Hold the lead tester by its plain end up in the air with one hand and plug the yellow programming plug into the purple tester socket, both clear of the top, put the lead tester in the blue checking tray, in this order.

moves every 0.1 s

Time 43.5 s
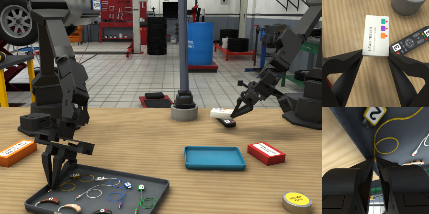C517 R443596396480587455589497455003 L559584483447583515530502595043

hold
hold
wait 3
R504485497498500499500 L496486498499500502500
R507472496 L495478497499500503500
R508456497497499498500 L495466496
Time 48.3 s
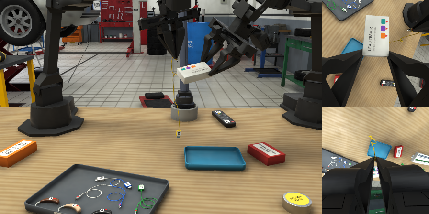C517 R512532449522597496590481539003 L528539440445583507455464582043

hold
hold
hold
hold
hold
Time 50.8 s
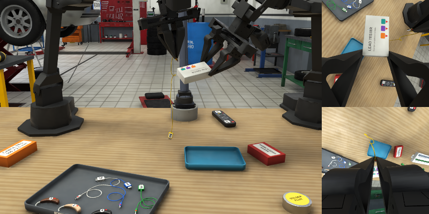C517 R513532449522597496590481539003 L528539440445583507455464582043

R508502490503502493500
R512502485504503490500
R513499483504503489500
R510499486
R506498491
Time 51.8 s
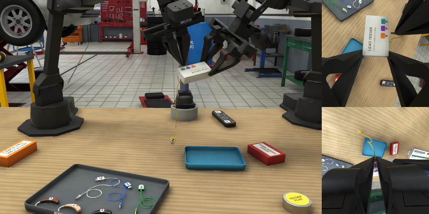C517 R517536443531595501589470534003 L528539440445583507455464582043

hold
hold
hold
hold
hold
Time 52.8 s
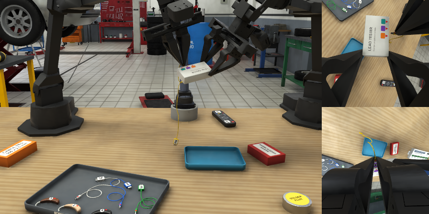C517 R517536443531595501589470534003 L528539440445583507455464582043

hold
hold
hold
hold
hold
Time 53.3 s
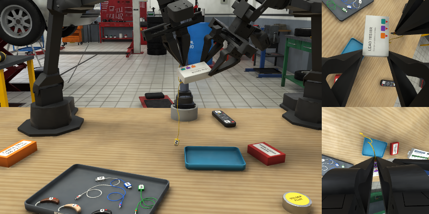C517 R517536443531595501589470534003 L528539440445583507455464582043

hold
hold
hold
hold
hold
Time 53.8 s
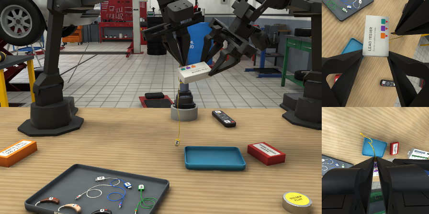C517 R517536443531595501589470534003 L528539440445583507455464582043

hold
hold
hold
R500489498499501496500
R498487498499502494500
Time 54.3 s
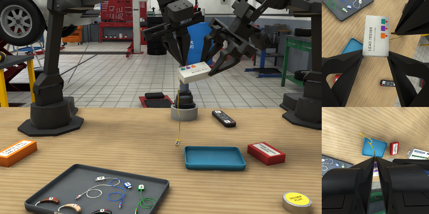C517 R517536443531595502589470534003 L528539440445583507455464582043

R498486497500502492500
R496485497500502492500
R496482498499502493500
R497483500
hold
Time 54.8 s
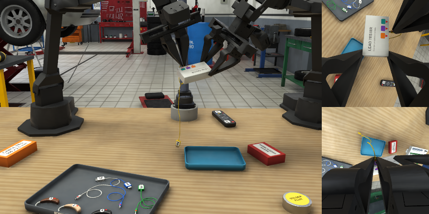C517 R517536441536593502589466531003 L528539440445583507455464582043

hold
hold
hold
hold
hold
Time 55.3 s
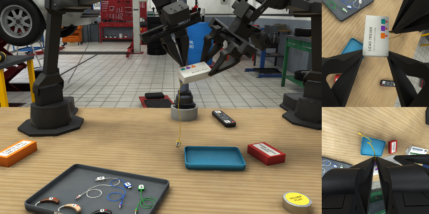C517 R517536441536593502589466531003 L528539440445583507455464582043

R498483502498500496500
R499482503
R499481503498500495500
hold
hold
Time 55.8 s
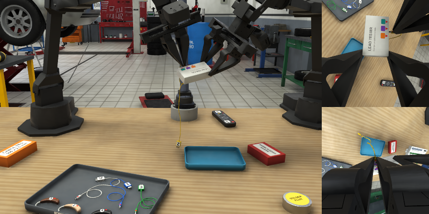C517 R517536442536593502588465531003 L528539440445583507455464582043

hold
hold
hold
hold
hold
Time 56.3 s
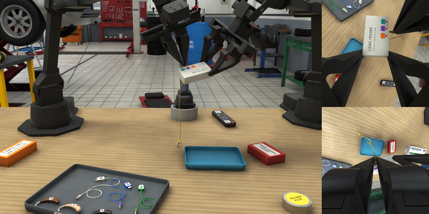C517 R517535442537593502588465531003 L528539440445583507455464582043

hold
hold
hold
R498485501
hold
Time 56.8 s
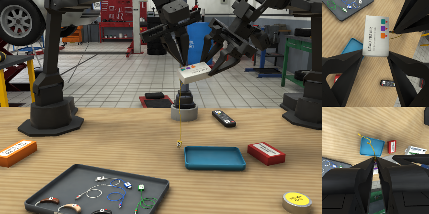C517 R517535442537593502588464531003 L528539440445583507455464582043

R498486501
hold
R498486500
R498486499498501496500 L499490500
R498486498 L497488504498501502500
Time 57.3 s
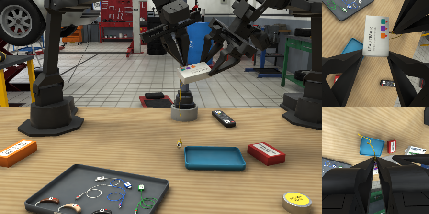C517 R517536441537593502588464531003 L528539440445583507455464582043

R498486496 L495486508498502503500
R498486495497501496500 L492485514498504503500
R498487493497502496500 L489484520498506504500
R497488491 L485483526498507504500
R496488489497503496500 L482482532498509505500
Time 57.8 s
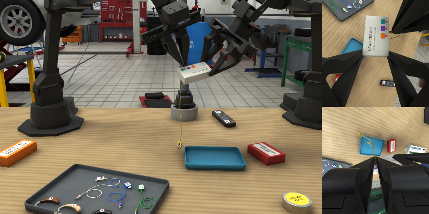C517 R518536441538593502588464531003 L528539440445583507455464582043

R496488489 L482482533
hold
hold
R497487491497502496500
hold
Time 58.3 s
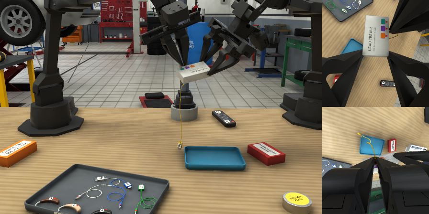C517 R517536440538593501588464530003 L527539440445583507456464582043

hold
hold
R497487493 L488483525498507504500
R498487495 L491484519498506504500
R499487497498501497500 L494485513498504503500
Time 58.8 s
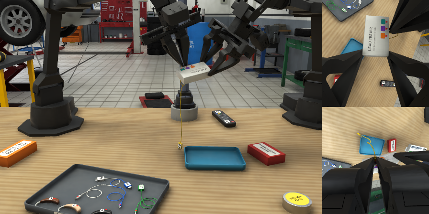C517 R518536440538593501588464530003 L528539440445583507455464582043

R500487499 L497486508498502503500
R500487501 L499487502498500503500
R501487503498500498500 L502488497498499502500
L502488496
hold
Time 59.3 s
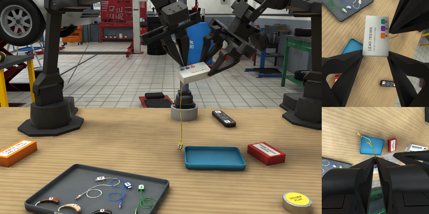C517 R518536440537593501588464530003 L528539440445583507456464582043

hold
R501487503499499497500
hold
hold
R501488501498500497514 L500488499
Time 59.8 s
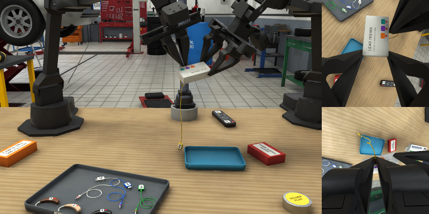C517 R518536440538593501588464530003 L528539440445583507456464582043

R500488500 L498487501498500503500
L498487502
hold
R498483500
R495477500
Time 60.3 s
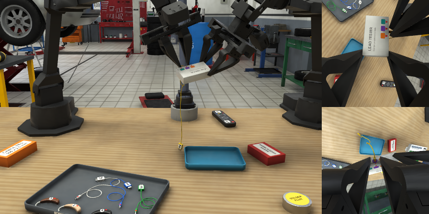C517 R518536440537593501588464530017 L527539440445583507455464582043

R491467500
R489459500
R487454500
R488455500
R490461501497501496500
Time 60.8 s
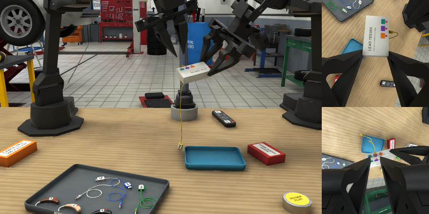C517 R515529440536593501589465530017 L527539440445583507455464582043

hold
hold
hold
R490480504 L500483500499500502500
R482480507 L503477498
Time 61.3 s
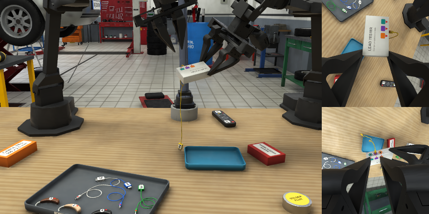C517 R513526440537593501589465529017 L528538440445583507456464582043

R470482511 L505470496
R460486513 L508467494497500501500
R451488517 L510469496492500502500
R445489520 L510473499487500502500
R445490520 L511475501481500503500
